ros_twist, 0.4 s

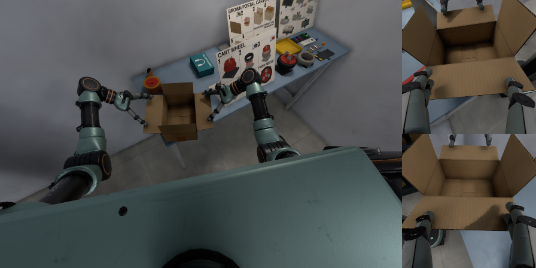R 535 -128 139, 8 73 -67, 100 -6 5, 126, tips 0 -75 146, 12 74 147, -12 73 147. L 567 170 139, -7 -73 -68, -97 22 -14, 126, tips 0 76 145, 12 -74 147, -12 -74 147. Base. Camera 114 -11 716, 42 -8 -90, -19 -98 0

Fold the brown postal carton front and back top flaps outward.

right_twist: {linear: {x: 0.011, y: 0.090, z: 0.096}, angular: {x: 0.00, y: 0.00, z: 0.00}}
right_gripper: {position: 0.126}
right_thumb: {thumb_x: 0.000, thumb_y: 0.000, thumb_z: 0.000}
right_index: {index_x: 0.000, index_y: 0.000, index_z: 0.000}
right_middle: {middle_x: 0.000, middle_y: 0.000, middle_z: 0.000}
left_twist: {linear: {x: -0.010, y: -0.090, z: 0.095}, angular: {x: 0.00, y: 0.00, z: 0.00}}
left_gripper: {position: 0.126}
left_thumb: {thumb_x: 0.000, thumb_y: 0.000, thumb_z: 0.000}
left_index: {index_x: 0.000, index_y: 0.000, index_z: 0.000}
left_middle: {middle_x: 0.000, middle_y: 0.000, middle_z: 0.000}
cmd_vel: {linear: {x: 0.000, y: 0.000}, angular: {z: 0.000}}
